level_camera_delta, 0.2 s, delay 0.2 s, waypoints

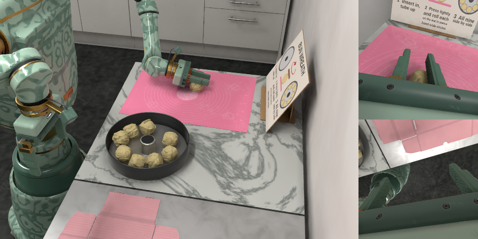R -288 656 678, 0 100 0, -26 0 -97, 110. L 102 923 1340, 96 21 -16, -17 0 -99, 30. Base. Camera 964, 0 64 77, 100 0 0

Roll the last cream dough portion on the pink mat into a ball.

R499500500500500500500 L490500430500500501500 B500500500
